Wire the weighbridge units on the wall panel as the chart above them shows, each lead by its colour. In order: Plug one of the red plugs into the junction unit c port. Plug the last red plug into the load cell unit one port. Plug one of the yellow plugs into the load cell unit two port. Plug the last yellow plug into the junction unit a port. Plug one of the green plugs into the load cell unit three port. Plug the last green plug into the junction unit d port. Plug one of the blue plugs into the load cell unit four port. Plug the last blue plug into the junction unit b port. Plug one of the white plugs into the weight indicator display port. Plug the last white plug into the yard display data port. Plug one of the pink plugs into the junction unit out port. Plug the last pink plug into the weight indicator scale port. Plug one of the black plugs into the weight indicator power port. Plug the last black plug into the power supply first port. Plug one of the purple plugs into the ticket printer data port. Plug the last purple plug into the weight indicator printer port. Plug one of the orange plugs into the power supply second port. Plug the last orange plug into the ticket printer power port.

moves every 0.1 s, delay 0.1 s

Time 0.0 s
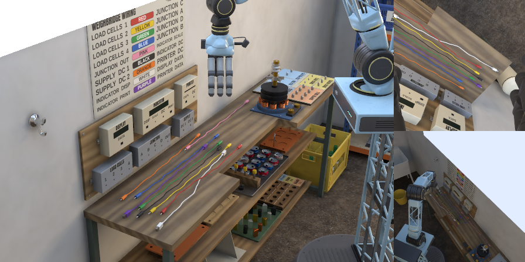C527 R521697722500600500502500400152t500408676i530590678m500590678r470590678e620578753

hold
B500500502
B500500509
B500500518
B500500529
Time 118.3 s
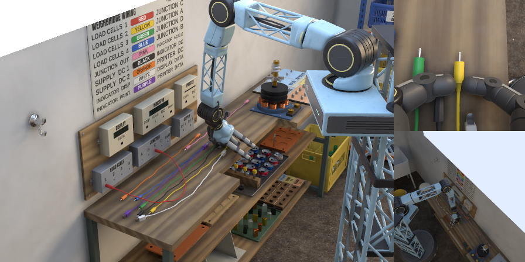C527 R537815818531584545584498446006t500484657i530621660m500513659r470621660e531645768

Ri500494505
hold
hold
Ri500499500
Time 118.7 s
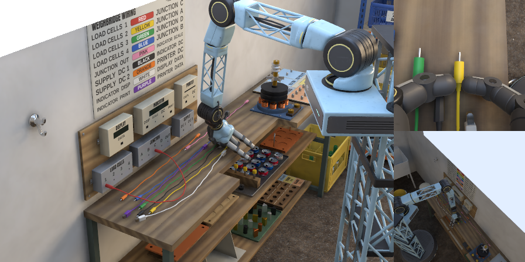C527 R537815818531584545584498446006t500484657i530616664m500513659r470619662e531645768

hold
Ri500501499
Rm500496499
hold
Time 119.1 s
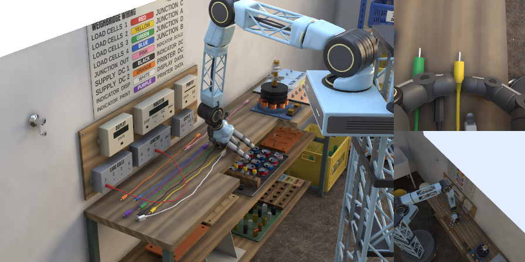C527 R537815818531584545584498446006t500484657i530615664m500513659r470618663e531645768

hold
Rm500497499
Rt500501500m500499500
Rt500499500m500501500r500501500
hold
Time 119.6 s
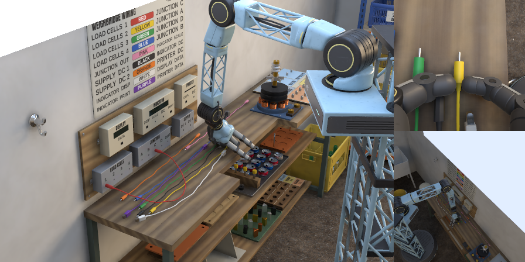C527 R537815818531584545584498446006t500484657i530616664m500513660r470618663e531645768

Rt500498500m500501500
Rt500498500m500502500
Rt500498500
Rt500498500r500499501
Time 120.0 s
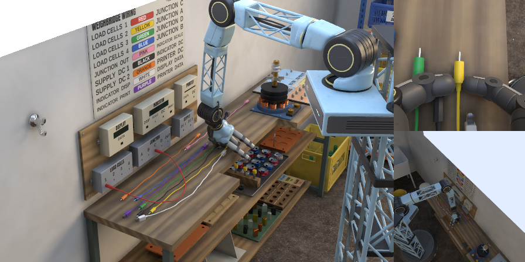C527 R537815818531584545584498446009t500482657i530616664m500514660r470618662e531645768

hold
Rr500500501
hold
Rt500499501
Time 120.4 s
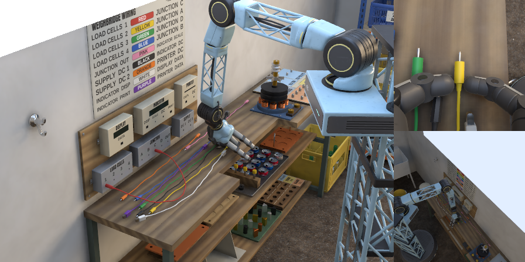C527 R537815818531584545584498446011t500481657i530616664m500516660r470618663e531645768

hold
R501495499
R502489497t500499501
R503484496i500501500r500501499
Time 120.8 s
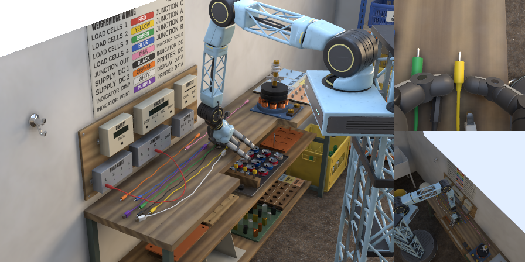C527 R537815818531584545584498446012t500481657i530616664m500516660r470618663e531644768

R504484495t500501500i500504497r500504497
R503488497i500506495m500501500r500505495
Ri500505495
Ri500507494r500505496
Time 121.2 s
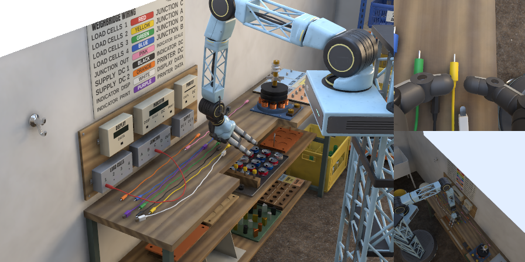C527 R538809816530584545584498446012t500481658i530617663m500516660r470620662e531638766

hold
hold
R498504503500499500500i500504496
R496509505i500502498
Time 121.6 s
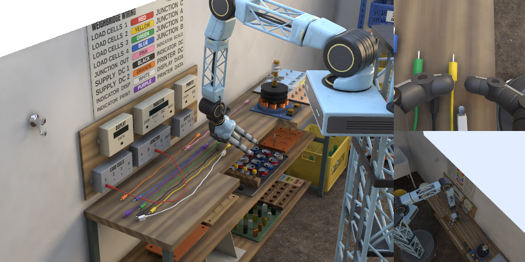C527 R538809816531584545584498446012t500481658i530623659m500516660r470625657e531638766

R496512505500498500500i500502498
R498511503i500504497
R499509501
R500508501i500502498
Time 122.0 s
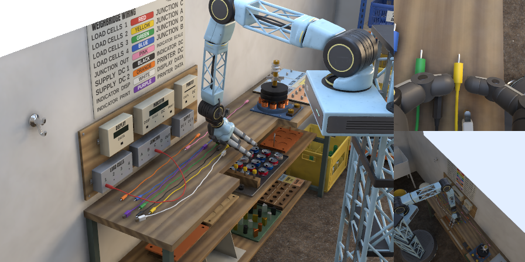C527 R537813818530584545585498448012t500481658i530623659m500516660r470624657e531642767

hold
R500502500
hold
R500500499
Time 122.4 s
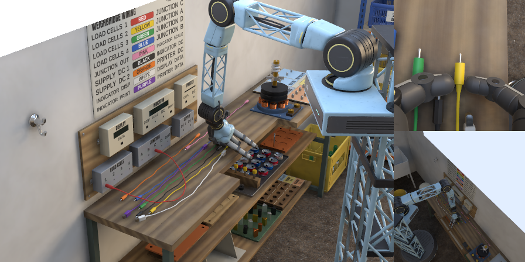C527 R537815818530584546585498448012t500481658i530625657m500516660r470624657e530645767

hold
hold
R500500500t500500501
R500501500
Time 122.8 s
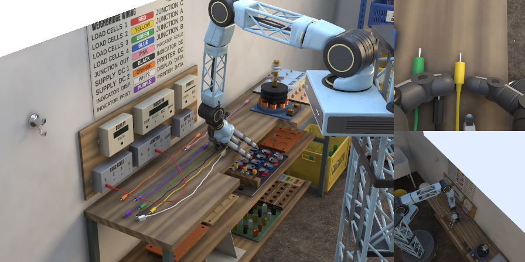C527 R537815818530584546585498448012t500481658i530625657m500516660r470624657e530645767

R500502500
hold
hold
Rt500499501
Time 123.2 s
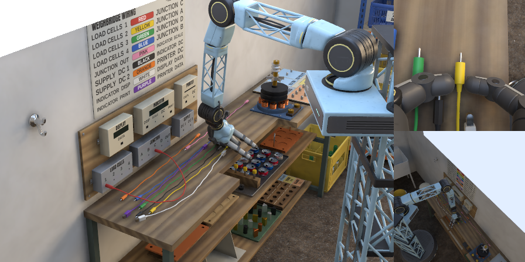C527 R537815818530584546585498448011t500482658i530625657m500516660r470624657e530645767

Rt500501500m500498500
Rt500504500m500495500
hold
Rt500504500m500495500
Rt500501499i500499501m500496497r500499501
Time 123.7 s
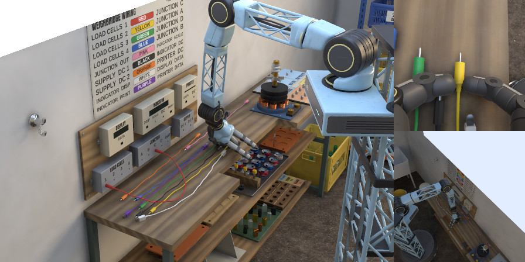C527 R537815818529584546585498448007t500484658i530625657m500514660r470624657e530645767

Rt500505497i500494505m500489493r500496504
Rt500506496i500493506m500487492r500493506
Rt500506497i500493506m500490494r500492507
Rt500507496i500492506m500488493r500494505
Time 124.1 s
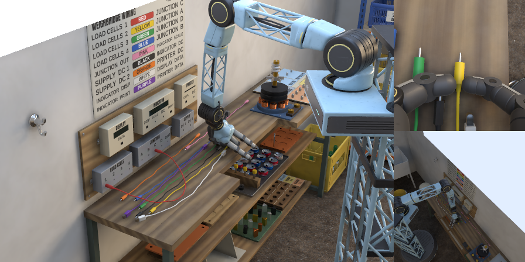C527 R537815818530584546585498448006t500484657i530621660m500513660r470621661e530645767

Rt500508496i500492506m500487493r500496503
Ri500492506m500486492
Ri500492505m500485492r500497502
Rt500509495r500498502
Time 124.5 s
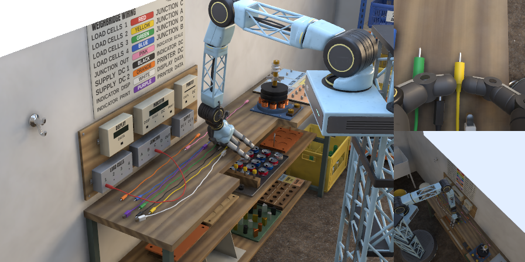C527 R537815818530584546585498448006t500484657i530612667m500513660r470613666e530645767

Ri500496502m500484491r500496502
R501495499t500510495i500495503m500483490r500497502
R503485498t500511494i500495503m500482489r500499500
R504475498501499500500i500495503r500503498
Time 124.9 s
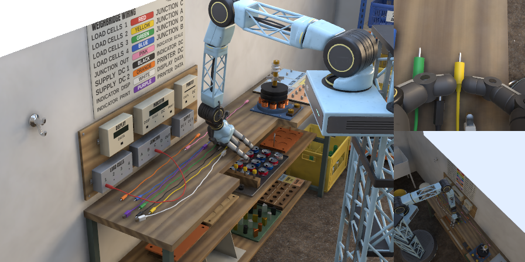C527 R537815818530584546585498448006t500484657i530605671m500513660r470607671e530644767

R506469499501498500500t500508496i500495502m500486493r500503498
R508463501502495499500t500506497i500496502m500489494r500502498
R512457505504491498500i500496502
R515452506505487498500i500496502
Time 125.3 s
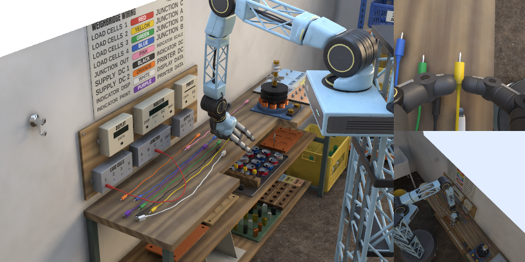C527 R539803818528583548587499451005t500484658i530599674m500513660r470606672e530633764

R516450507506484498500
R517450509506483498500
R517450510507483498500t500507496m500488493
R517450510507483498500t500509496m500486492
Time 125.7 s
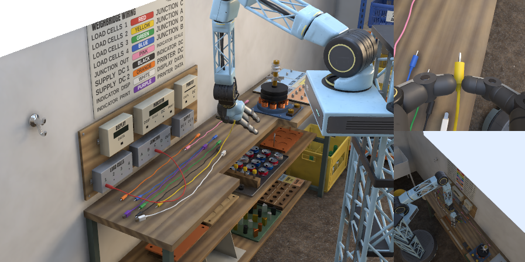C527 R545783821519578559595500470005t500484658i530595676m500513660r470602674e533616760

R517450509507483497500t500510494m500484490
R517450509507483497500t500511494m500482489
R517450509507483498500t500512493m500480487
R517450510506483498500t500514491m500478485
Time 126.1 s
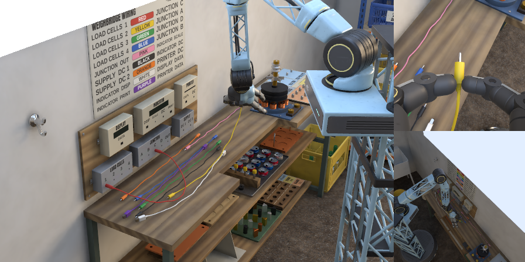C527 R552763825506572569600498494005t500484658i530595676m500513660r470602674e543599760

R518449510506483498500
R517450510507483498500m500477485
R516453509507484499500
R513461508505487499500
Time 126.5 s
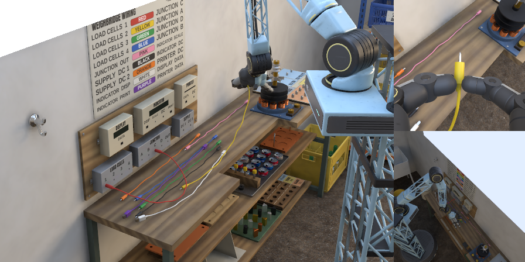C527 R558742829490566575598495517005t500484658i530595676m500513660r470602674e557583760

R511470507504490499500
R506482504503493499500
R502492502
Rt500513492i500499500m500480487r500506496
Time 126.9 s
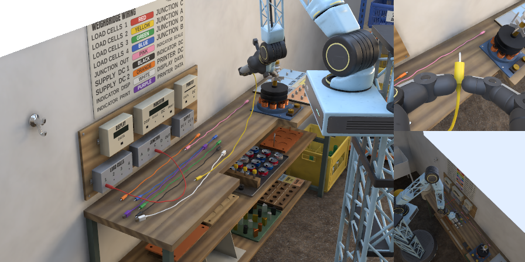C527 R562729831480561576594491532005t500484658i530595676m500513660r470602674e568574759

Rt500509495i500497501m500485491r500505497
Rt500507497m500488494
Ri500499500
Rt500507496i500501500r500504497
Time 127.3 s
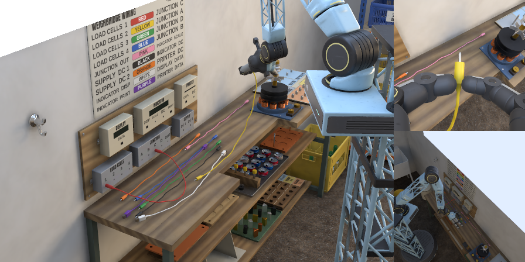C527 R563729832479561577594491532005t500484658i530593677m500513661r470603673e569573759

hold
R499501498t500508495i500502499m500486492
R492504491499499500500t500510494m500483490r500505497
R484508482498498501500
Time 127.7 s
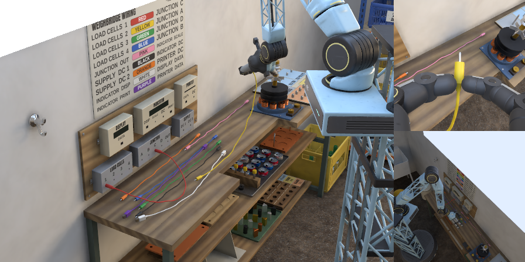C527 R562729832479561577594491532005t500484658i530594677m500513661r470602674e569574759

R475513472497496501500t500511493m500482489
R469516465496495501500
R466518461495494500500
R465518460495494500500
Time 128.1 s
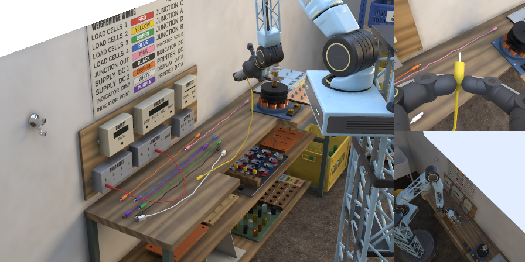C527 R553734821475564573593494537005t500484658i530595676m500513661r470608671e564576757

R465519460496494501500t500511494
R465519461496494501500
R465519461495494501500
R465518461495494501500e477511487
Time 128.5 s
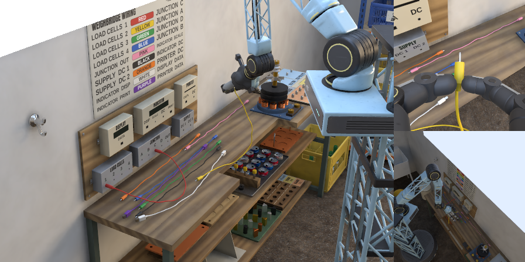C527 R539742805469568567589497545005t500484658i530595676m500513661r470608670e554580754

R465517460495495501500e477511486
R465518460495495501500e477512486
R465519461495494501500e478513488
R465519462496494501500e478514488
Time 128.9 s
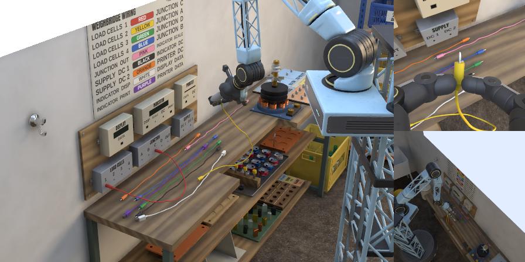C527 R525749789464571560586501551005t500484659i530595676m500512661r470608670e545584748

R465518461496494500500
R465518461495494500500
R466519460495494501500
R465519461495494501500t500512492m500481488
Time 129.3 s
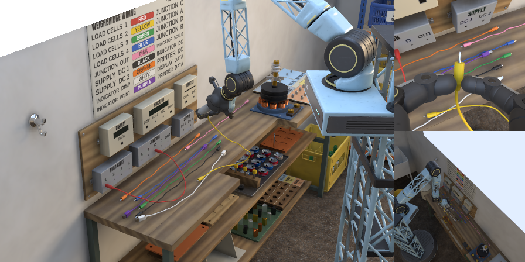C527 R511757773459575552582504558005t500484659i530595676m500512661r470608670e536590743

R465518461495494501500i500499501m500482489
R464518461495494501500t500511493m500483490
R466518461496494501500t500512492m500481488
R465519461496494501500m500482489
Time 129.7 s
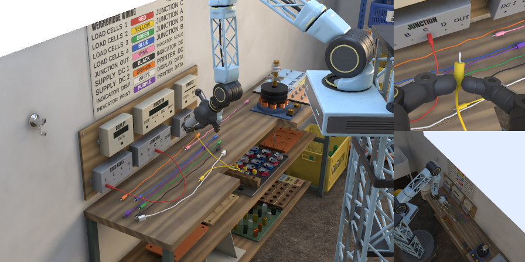C527 R496764757454577544577509564005t500484659i530594677m500512661r470608670e529596737

R465518460495494501500t500513491m500480487
R465518461495494501500t500511493m500483490r500499500
R465518462495494501500t500513491m500480487e484517484
R465519461495494501500t500516490i500501499m500477485e484518483
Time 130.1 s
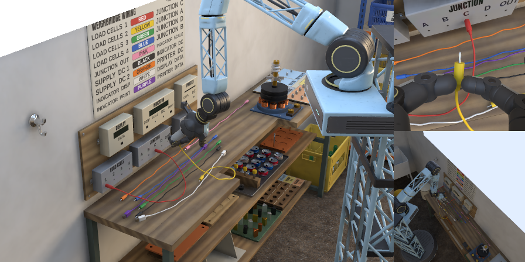C527 R482772741450579536571514569005t500484659i530594677m500512661r470607671e522603732

R465519460495494501500t500518488m500474482r500496502e485519485
R466519461496494501500t500519486m500471479r500494503e486520488
R466518462496494501500t500521484m500468476r500494503
R465518461495494501500t500522483m500467474r500495503
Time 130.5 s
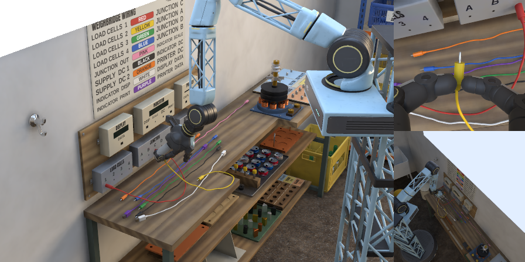C527 R468780725447580527565519573005t500484659i530594676m500512661r470603672e515611725

R465518461495495501500r500495502
R465518462495495501500m500467475
R466518465496494500500
R466516472496495501500r500498501
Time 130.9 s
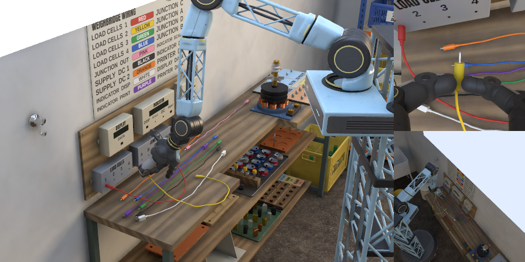C527 R454787708445581518560524576005t500484659i530595676m500512661r470597675e510620719

R467513485497496501500
R469510498
R474507508499499500500
R481505510
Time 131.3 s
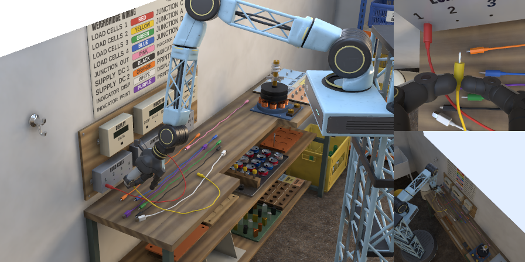C527 R440793701443582512556527579005t500484659i530595676m500512661r470595676e507628716

R490502507
R496500503t500519486i500498501m500472480r500497501
Rt500516488i500493503m500476484r500494502
Rt500513491m500481489r500494502
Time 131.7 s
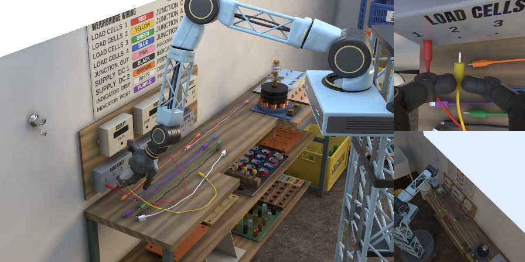C527 R435794704444582511556527579005t500484659i530594676m500512661r470595676e507630717

Rt500512492i500497501m500484491r500497501
Ri500502499r500501500
Ri500504498r500503499
hold
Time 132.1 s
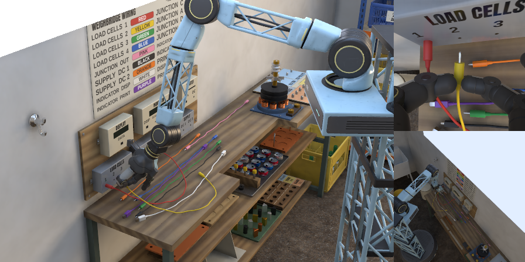C527 R435794704443582511555528579005t500485659i530590678m500512661r470590678e507630717

Ri500503499m500483490r500503499
hold
R498500501
R496501502
